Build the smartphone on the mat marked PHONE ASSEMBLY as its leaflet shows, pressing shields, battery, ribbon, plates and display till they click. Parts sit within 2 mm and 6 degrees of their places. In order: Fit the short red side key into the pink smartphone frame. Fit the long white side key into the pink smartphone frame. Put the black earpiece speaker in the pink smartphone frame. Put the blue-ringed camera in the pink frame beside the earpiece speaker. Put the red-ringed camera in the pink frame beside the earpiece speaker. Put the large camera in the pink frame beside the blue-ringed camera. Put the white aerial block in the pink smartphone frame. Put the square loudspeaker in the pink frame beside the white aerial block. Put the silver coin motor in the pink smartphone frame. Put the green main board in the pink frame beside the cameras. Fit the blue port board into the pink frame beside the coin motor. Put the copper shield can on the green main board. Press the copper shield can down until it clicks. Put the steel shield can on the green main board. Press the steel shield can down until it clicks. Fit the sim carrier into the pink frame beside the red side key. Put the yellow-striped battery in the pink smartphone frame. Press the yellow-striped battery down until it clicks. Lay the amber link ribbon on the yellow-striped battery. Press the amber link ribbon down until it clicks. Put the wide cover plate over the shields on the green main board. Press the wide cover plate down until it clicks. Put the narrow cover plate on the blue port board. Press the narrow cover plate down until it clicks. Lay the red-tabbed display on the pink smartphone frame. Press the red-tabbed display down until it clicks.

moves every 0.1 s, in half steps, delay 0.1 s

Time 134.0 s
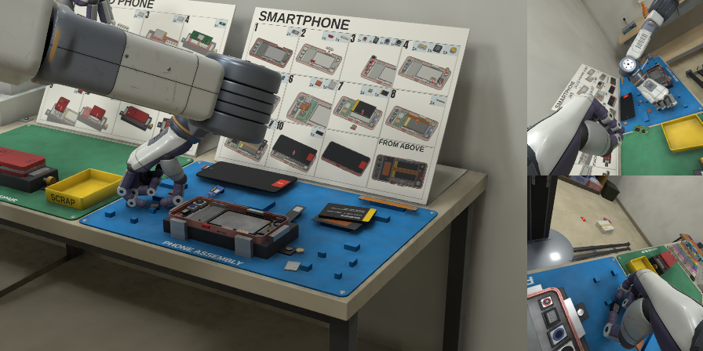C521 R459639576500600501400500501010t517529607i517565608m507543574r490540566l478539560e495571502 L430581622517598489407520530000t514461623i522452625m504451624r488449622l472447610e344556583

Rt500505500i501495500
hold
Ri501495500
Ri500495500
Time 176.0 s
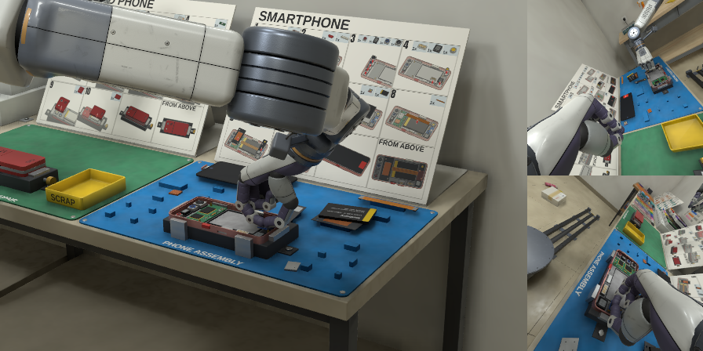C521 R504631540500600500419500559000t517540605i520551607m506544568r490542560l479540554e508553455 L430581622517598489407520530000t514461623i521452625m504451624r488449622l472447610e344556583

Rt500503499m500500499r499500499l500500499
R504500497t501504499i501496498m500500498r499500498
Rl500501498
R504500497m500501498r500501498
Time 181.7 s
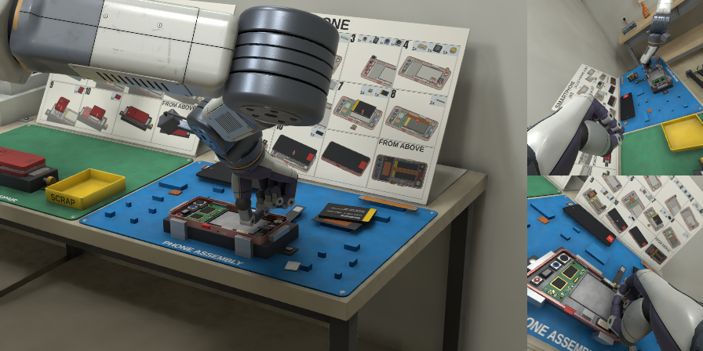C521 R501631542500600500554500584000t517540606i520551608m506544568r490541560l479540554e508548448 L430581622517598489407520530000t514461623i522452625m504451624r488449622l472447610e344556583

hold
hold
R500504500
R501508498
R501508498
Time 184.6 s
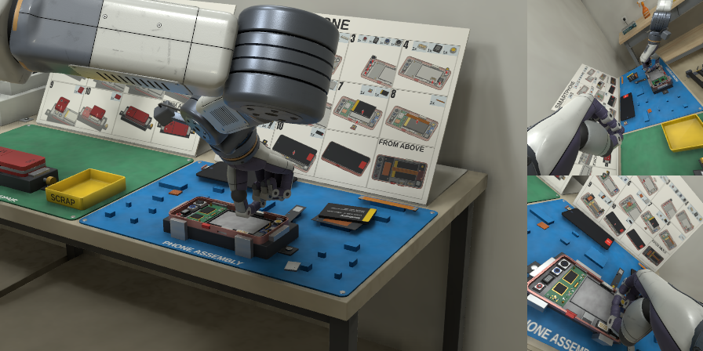C521 R500627543500600501554499584000t517540606i520551608m506544568r490541560l479540554e508548448 L430581622517598489407520530000t514461623i522452625m504451624r488449622l472447610e344556583

hold
R492494511500488500500t501500500i500500499m500500501l500500501
R485488524500474500500t500494502i499507500m500500502r500500502l500500502
R476486537500462500500t500489501i498514500m500500505r500500503l500499504
R472490544500454500500t500487500i498515500m500500505r500501503l500499504e504508522
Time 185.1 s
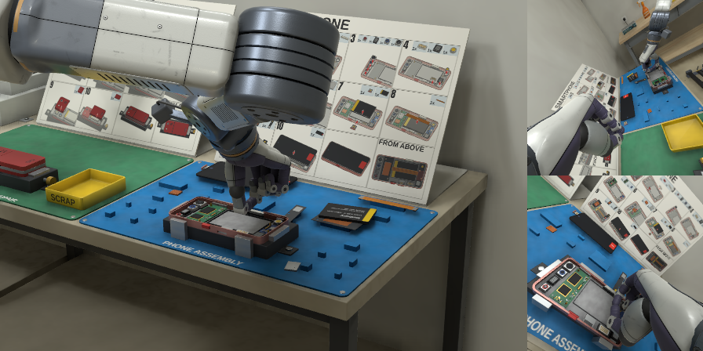C521 R498626546501600500543499590000t518537607i519555607m506544569r490541562l479540556e508549449 L430581622517598489407520530000t514461623i522452625m504451624r488449622l472447610e344556583

R470494547500450500500r500500502e503516529
R469496549500448500500t500496500i499504500m500500502r500500502e503520533
R467500548500448500500r500499501
R470498547500448500500t500501500r500499501
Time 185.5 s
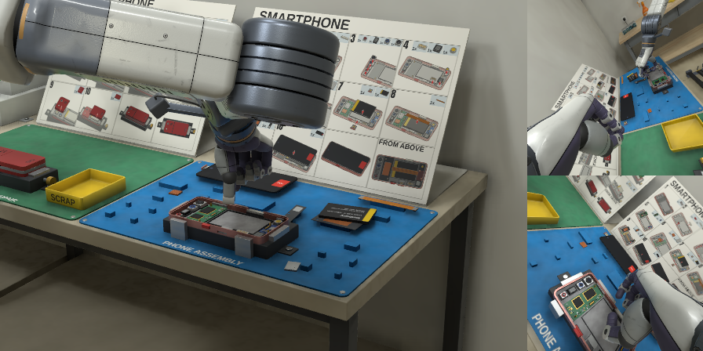C521 R491625557500600500507500600015t518526606i517568607m506543574r490542565l478539559e509553457 L430581622517598489407520530000t514461623i522452625m504451624r488449622l472447610e344556583

R468500546500448500500r500499501
R468502546500448500500
R469502549500448500500
R469502549500448500500
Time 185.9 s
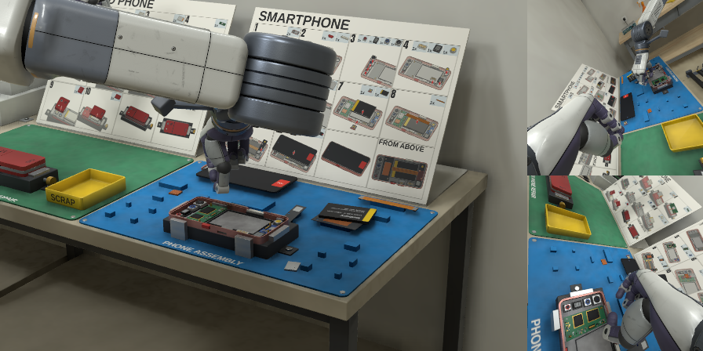C521 R484625567500600500469500595014t518527606i517568608m506543574r490540566l478539559e508559468 L430581622517598489407520530000t514461623i522452625m504451624r488449622l472447610e344556583

R470504547500448500500
R467506548500448500500
R468508546500448500500
R468510546500448500500
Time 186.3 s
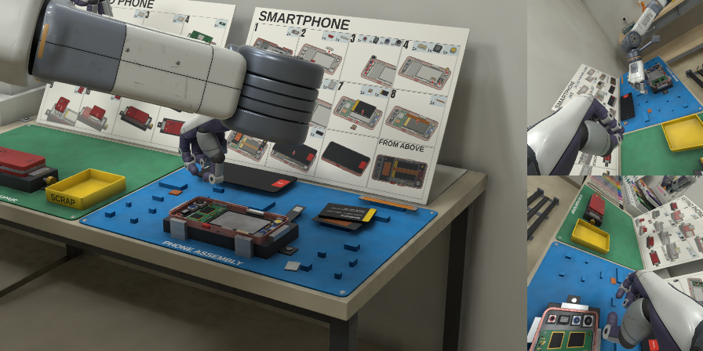C521 R477626577500600500435500576014t518527606i517568608m506543574r490540566l478539559e504565483 L430581622517598489407520530000t514461623i522452625m504451624r488449622l472447610e344556583

R470512547501448498500
R469514549501448498500
R470520547500450500500
R469528545500452500500
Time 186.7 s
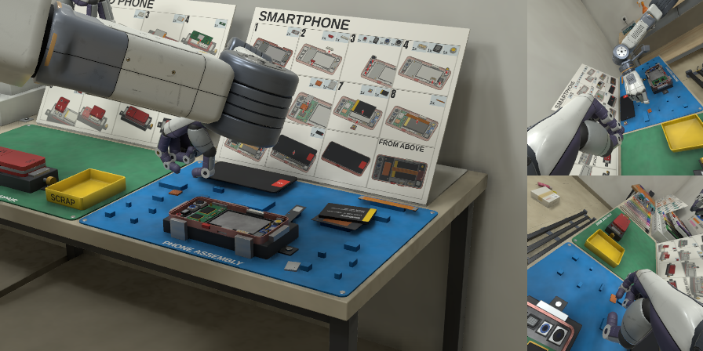C521 R471629588500600500411500546014t518527606i517568608m506543574r490540566l478539559e496570502 L430581622517598489407520530000t514461623i522452625m504451624r488449622l472447610e344556583

R478536532500466500500
R489536517500480500500
R497524505e486502517
R499508502501498498500
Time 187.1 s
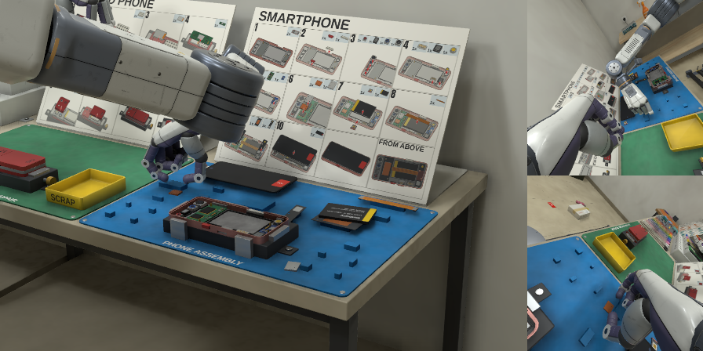C521 R466636593499600500403500525014t518527606i517568608m506543574r490540566l478539559e488573512 L430581622517598489407520530000t514461623i522452625m504451624r488449622l472447610e344556583

R500500500
Li500497500
hold
R500504500
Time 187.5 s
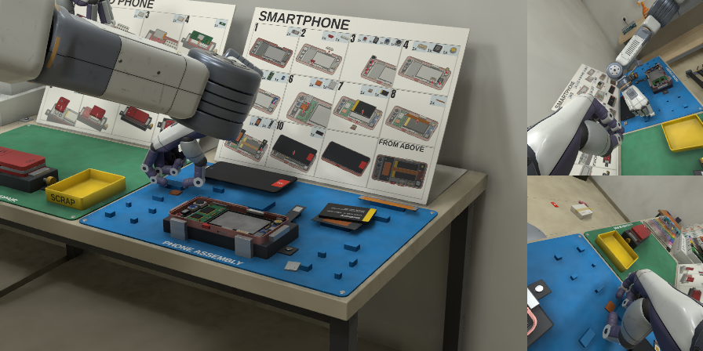C521 R466636593500600500403500525014t518527606i517568608m506543574r490540566l478539559e488572512 L430581622517598489407520530000t514461623i521452625m504451624r488449622l472447610e344556583

R498510499
R498510499
R498510499
R500508500
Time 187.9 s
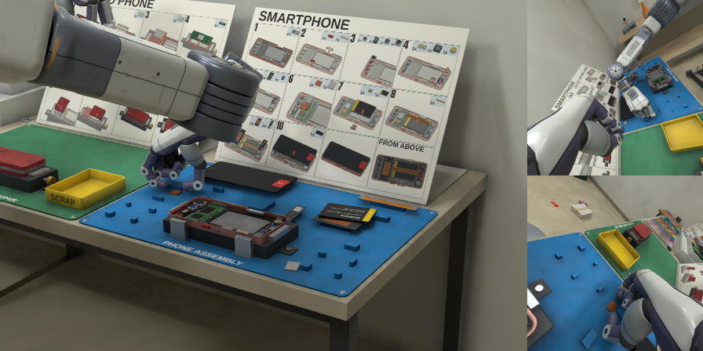C521 R466638593500600500403500525014t518527606i517568608m506543574r490540566l478539559e488573512 L430581622517598489407520530000t514461623i521452625m504451624r488449622l472447610e344556583

R500506500
hold
hold
Rt500504500i501495500
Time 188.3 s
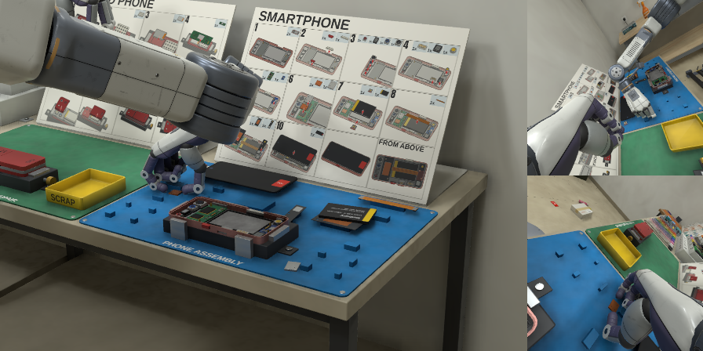C521 R466639593500600500403500525014t518527606i517568608m506543574r490540566l478539559e488574512 L430581622517598489407520530000t514461623i521452625m504451624r488449622l472447610e344556583

hold
Rt500504500i501495500
Ri500495500
Ri500495500
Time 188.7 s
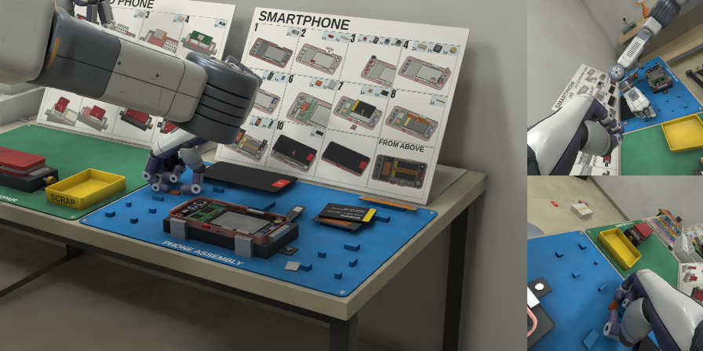C521 R466639593500600500403500525006t518531606i518562608m506543574r490540566l478539559e488573512 L430581622517598489407520530000t514461623i521452625m504451624r488449622l472447610e344556583

Rt500502500i500495500
Rt500500499i500499499m500500499
Rt501502498i501498498m500500497r500500497l501500498
hold
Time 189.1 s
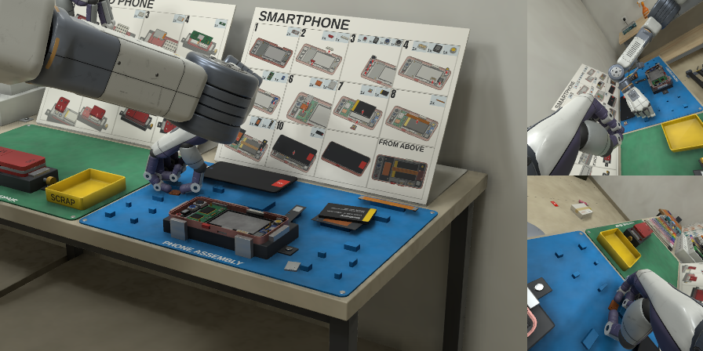C521 R466639593500600500403500525006t517531606i518560608m506543573r490540565l479539559e488573512 L430581622517598489407520530000t514461623i521452625m504451624r488449622l472447610e344556583

Rt501504499i501496499m500500497r500500497l501500497
Rm500500497r500500497
R500496500m500500497l500500498
R500494500i500495498m500500497r500500497l500500498
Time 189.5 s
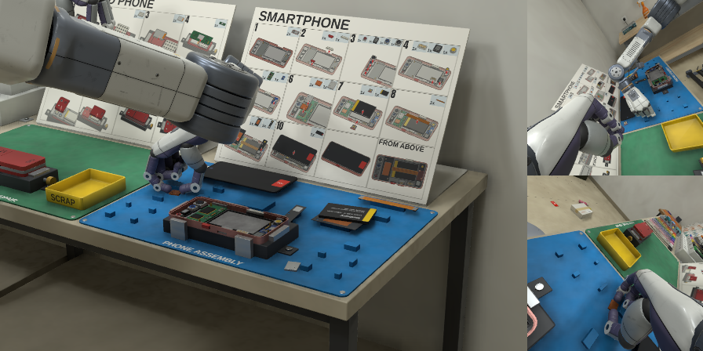C521 R466638593500600500403500525005t518531607i519560608m506543569r490540561l479539555e488573512 L430581622517598489407520530000t514461623i521452625m504451624r488449622l472447610e344556583

R500488500
R500486500m500500497r500501498l500501498
R500490500 Li501498500
hold
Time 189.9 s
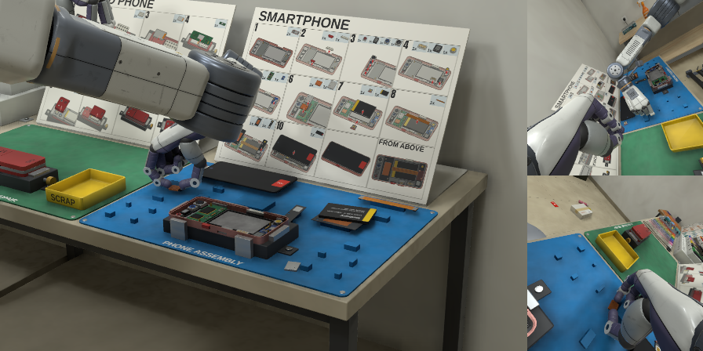C521 R466636593500600500403500525005t518531607i518560608m506544566r490541559l479540553e488573512 L430581622517598489407520530000t514461623i521452625m504451624r488449622l472447610e344556583

Rm500501499r499501499l500501499
hold
R501496498
R504476488500502500500
R508456472500506500500
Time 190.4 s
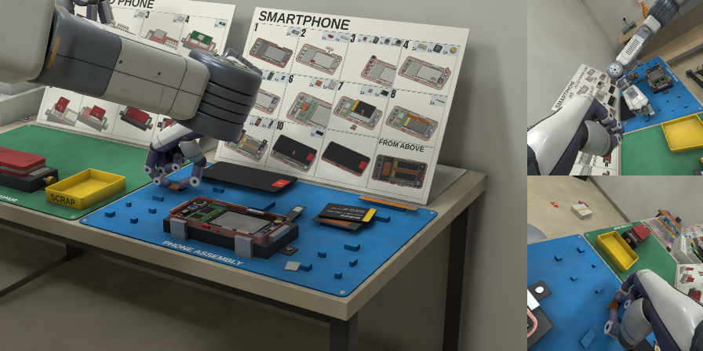C521 R466634592500600500403500526006t518531607i518560608m506544565r490542558l478541553e490572510 L430581622517598489407520530000t514461623i522452625m504451624r488449622l472447610e344556583

R517452443500514500500
R525460416499520502500
R532474403501522503500e557472385
R532486399500522500500
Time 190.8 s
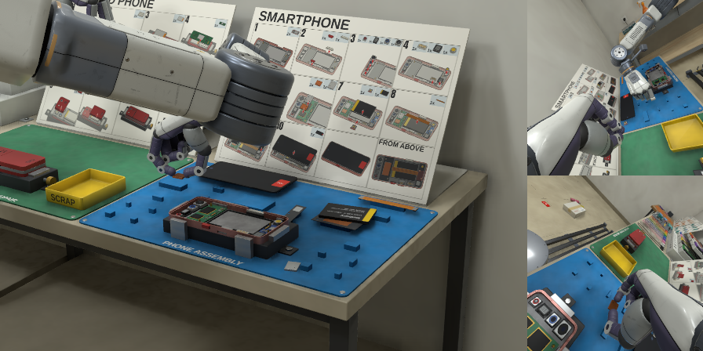C521 R472625574500600501408500540006t518531607i518560608m506544565r490542558l478541553e502567491 L430581622517598489407520530000t514461623i522452625m504451624r488449622l472447610e344556583

R531496401499522502500
R529504404499522502500
R523512424500518500500
R517518448500512500500
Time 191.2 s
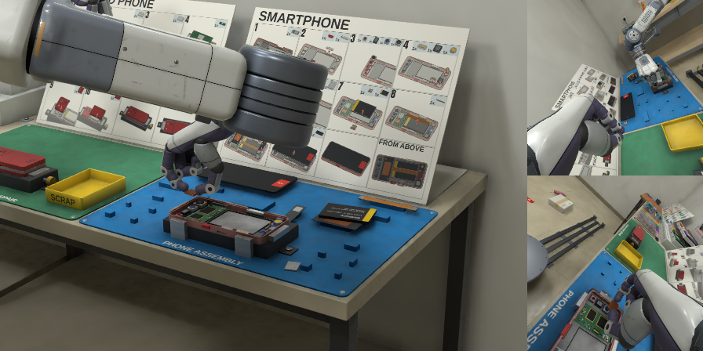C521 R477626557501600501415500552006t518531607i518560608m506544565r490542558l478541553e507560468 L430581622517598489407520530000t514461623i522452625m504451624r488449622l472447610e344556583

R509524475499506502500 Li500498500
R501526494
R500518500
hold
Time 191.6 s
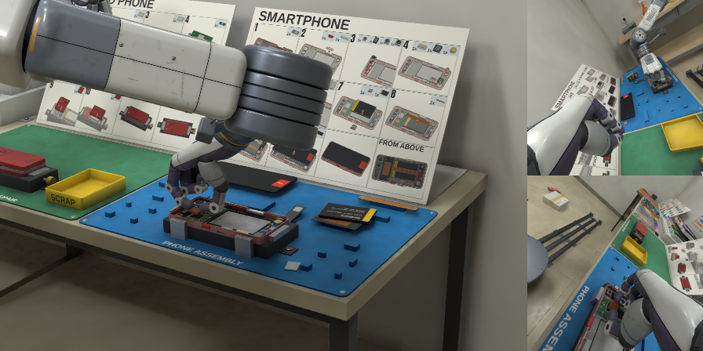C521 R478631553500600500416500554006t518531607i518560608m506544565r490542558l478541553e507561465 L430581622517598489407520529000t514461623i522452625m504451624r488449622l472447610e344556583

R500500500
hold
R500500500500498500500
R499500502500486500500
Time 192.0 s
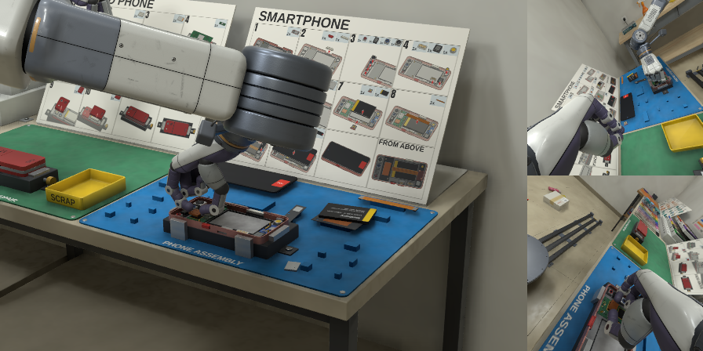C521 R478631553500600500415500553006t518531607i518560608m506544565r490542558l478541553e507561466 L430581622517598489407520530000t514461623i522452625m504451624r488449622l472447610e344556583

R499500502500476500500
R497502501500482500500
hold
R501504498
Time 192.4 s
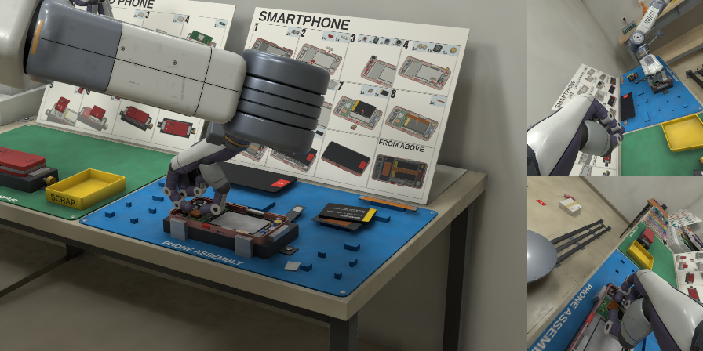C521 R478631554500600500410500543006t518531607i518560608m506544565r490542558l478541553e507562468 L430581622517598489407520530000t514461623i522452625m504451624r488449622l472447610e344556583

hold
R500502500
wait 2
Rt500503498i501497498
Rt500501499i500499499
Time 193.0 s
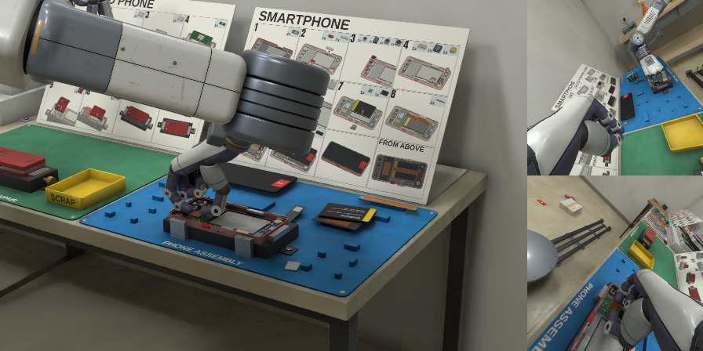C521 R478632553500600500410500544006t518531607i518560608m506544565r490542558l478541553e507562468 L430581622517598489407520530000t514461623i522452625m504451624r488449622l472447610e344556583

R500496500t500499500i500501500
R500492500t500497500i499503500
R500488500
R500490500t500506500i501495500m500499510r500498508l501498507
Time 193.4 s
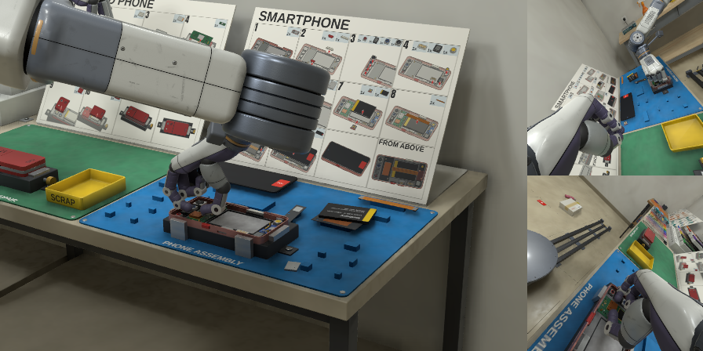C521 R478630553500600500410500544009t518530607i518562608m506544565r490542558l478541553e507562468 L430581622517598489407520530000t514461623i522452625m504451624r488449622l472447610e344556583

R502494501t500506500i501495500
Ri501494499
R502498501t500502499i501494499
hold
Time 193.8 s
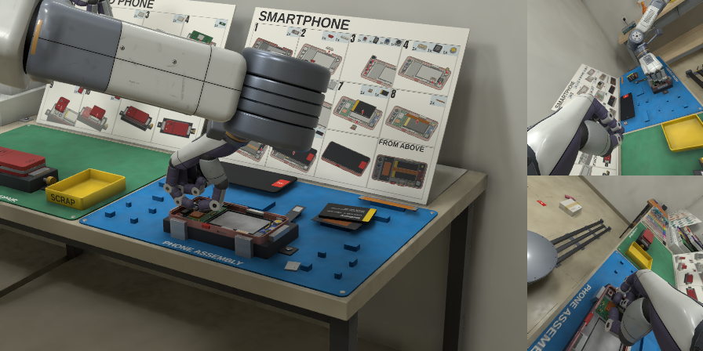C521 R478629554500600500410500544000t518535607i519557608m506543574r490540566l479539559e507561468 L430581622517598489407520530000t514461623i522452625m504451624r488449622l472447610e344556583

Rt500502500i500496500
Rt500502500i500497500
R500502500t500503500
R500508500t500504500i500499500
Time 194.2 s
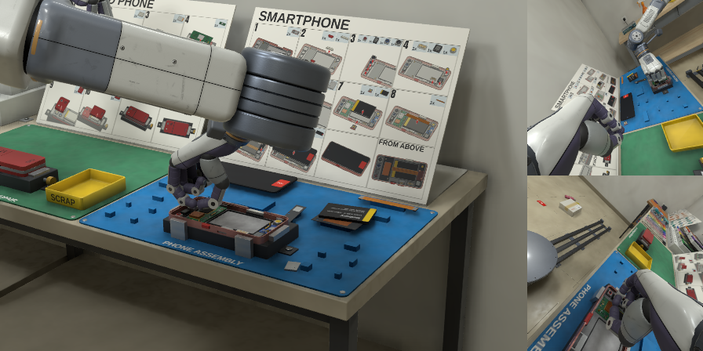C521 R478629554500600500410500544000t518538607i519551608m506543575r490540566l479539559e507561468 L430581622517598489407520530000t514461623i522452625m504451624r488449622l472447610e344556583

R500514500t500505500
R500514500t500505500
R500512500t500502498i500497498m500500499r500500499l500500499
R500512500i501496498m500500497r500501498l500500498
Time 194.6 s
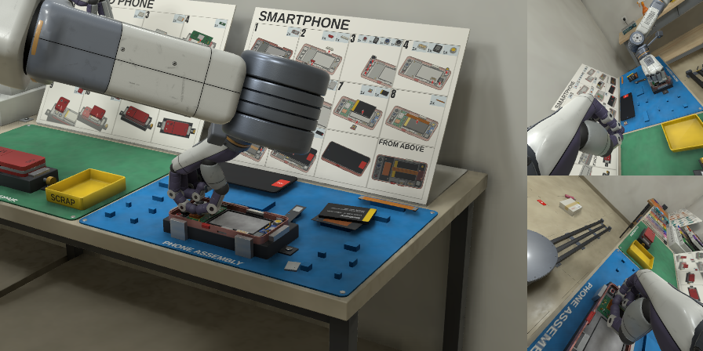C521 R478632554500600500410500544000t517540606i519552607m507543574r490540565l479539559e507562468 L430581622517598489407520530000t514461623i522452625m504451624r488449622l472447610e344556583

R500516500t501503497i501495497r500500497l500500497
R501520498i501496498m500500497r500500497
R502522496m500500497r500500497l501501497
Rm500500497r500500497
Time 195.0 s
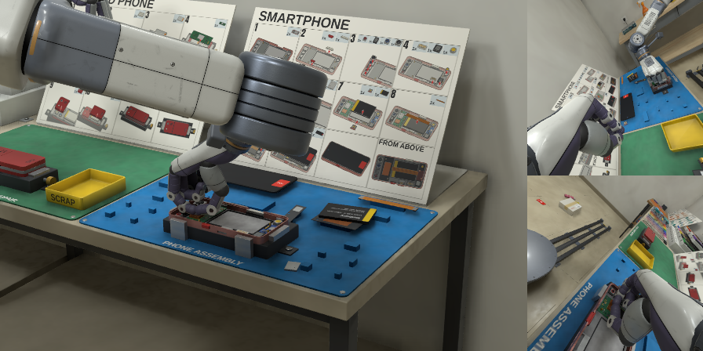C521 R478632554500600501410499544000t518540605i520551606m507544570r490540561l479540555e507563469 L430581622517598489407520530000t514461623i522452625m504451624r488449622l472447610e344556583

R502518496m500500497r500500497l501501498
R502510496m500500497r500501497l500501498
R502500496
R502492496m500500497l500501498
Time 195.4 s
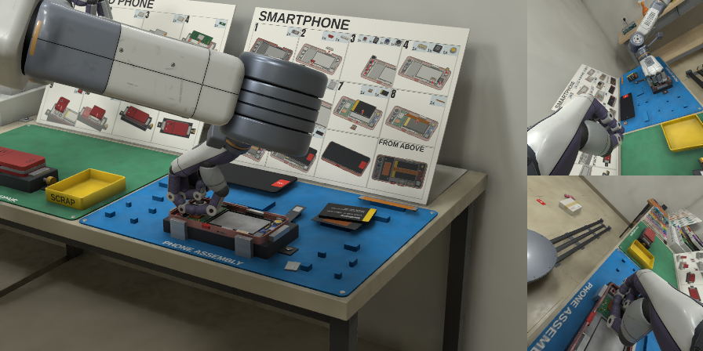C521 R478632554500600500410500544000t518540605i520551606m507544567r490541559l479541553e507563468 L430581622517598489407520529000t514461623i522452625m504451624r488449622l472447610e344556583

R501486498m500501498r500501499
R500480500
R499480502r500501499 Li500497500
hold
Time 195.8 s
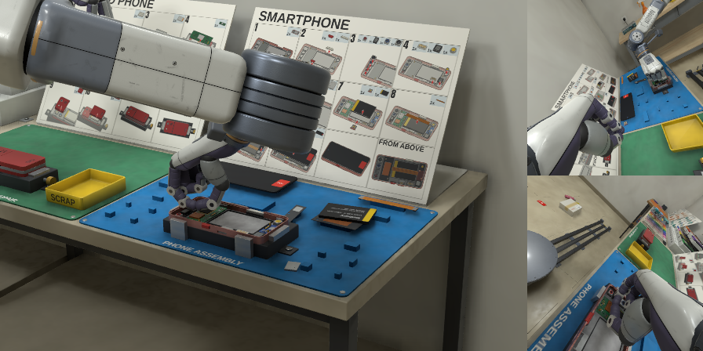C521 R478629554500600500410500544000t518540606i520551607m507545565r490542558l478541552e507562468 L430581622517598489407520530000t514461623i521452625m504451624r488449622l472447610e344556583

R500498500
hold
Rt500502500i500498500
R500496500m500500501r500500501l500500501
R500476500t500498500i500503500m500499503r500500502l501499502e505484498
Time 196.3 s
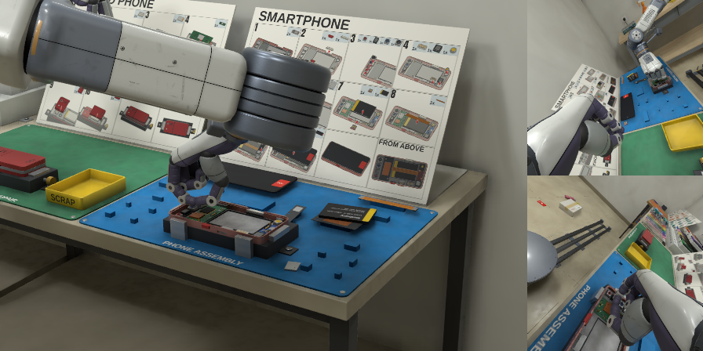C521 R478628553500600500410500544000t518540606i520551608m507545565r490542557l478541552e507561468 L430581622517598489407520530000t514461623i521452625m504451624r488449622l472447610e344556583

R503458499500502500500t499491501i498512500m500500506r500497503l501498503
R511466492500512500500t500487500i498517500m500500506r500500505l501498506
R519486481500524500500t500488501i498514500m500500506r500499504
R531500471500536500500
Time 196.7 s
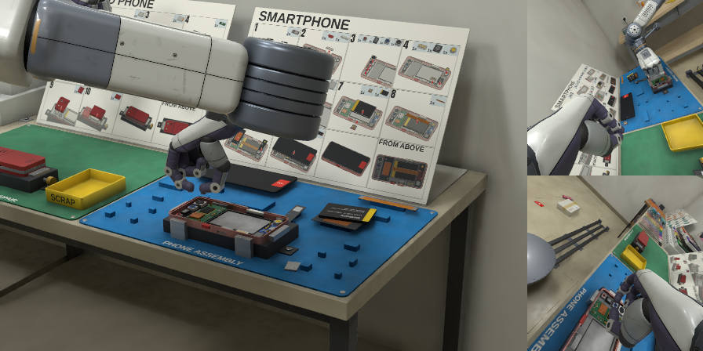C521 R480622552500600500413500549010t517529607i518565608m507544571r490541562l479539557e509556463 L430581622517598489407520530000t514461623i521452625m504451624r488449622l472447610e344556583

R541502465500544500500t500497500r500500502l500500502
R543502462500548500500r500500502
R541504461500548500500r500500502
R540504463500548500500
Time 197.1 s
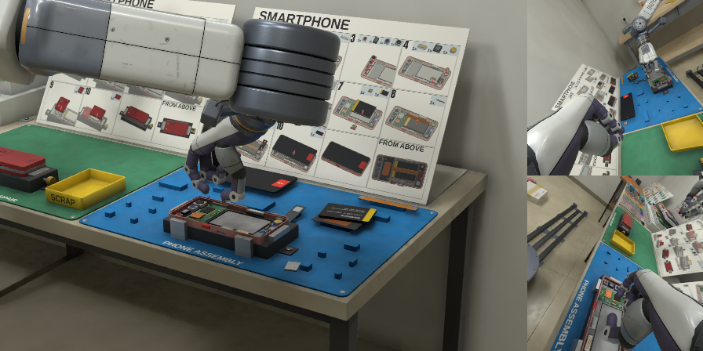C521 R488622545500600500434500575016t517525607i517569607m507544574r490540565l479539560e509547450 L430581622517598489407520530000t514461623i521452625m504451624r488449622l472447610e344556583

R542504464500548500500
R542506464502548501500
R542508464500546500500
R541510461500546500500
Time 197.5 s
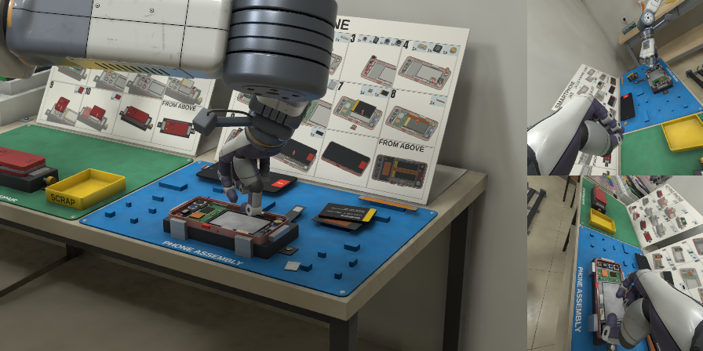C521 R499624536500600500469500595016t517525607i517569607m507544574r490540566l479539560e507538441 L430581622517598489407520530000t514461623i521452625m504451624r488449622l472447610e344556583

R542512464500548500500
R542516464500550500500
R542520464498548499500
R542528464500546500500
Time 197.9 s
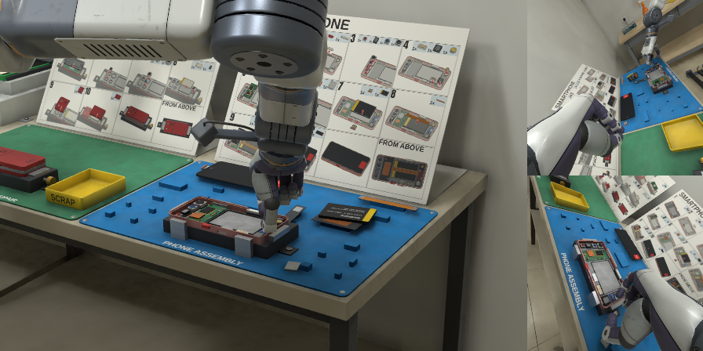C521 R507626529500600500500500600016t517525607i517569607m507544574r490540566l479539560e505532437 L430581622517598489407520530000t514461623i521452625m504451624r488449622l472447610e344556583

R538534468500544500500
R526540478500530500500
R515540490501516498500
R506528497 Li501498500
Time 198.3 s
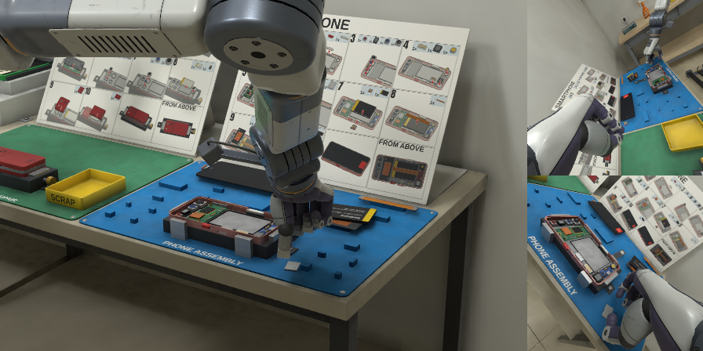C521 R513634523500600500525500597016t517525607i517569607m507544574r490540566l479539560e505533437 L430581622517598489407520530000t514461623i521452625m504451624r488449622l472447610e344556583

hold
hold
hold
R501504498500502500500
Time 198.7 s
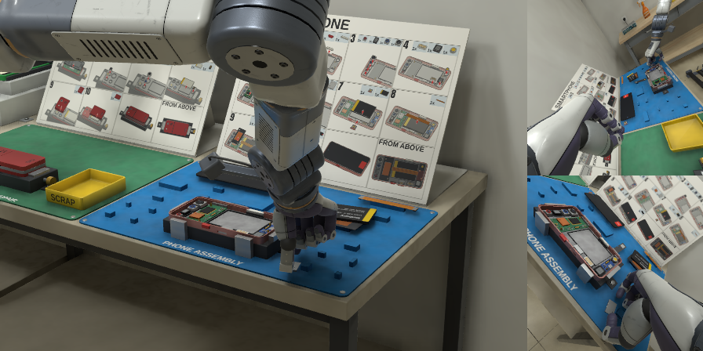C521 R514636523500600500527500596016t517525607i517569607m507544574r490540566l479539560e505534437 L430581622517598489407520530000t514461623i522452625m504451624r488449622l472447610e344556583

R501510498
R500512500
R500510500
R500506500
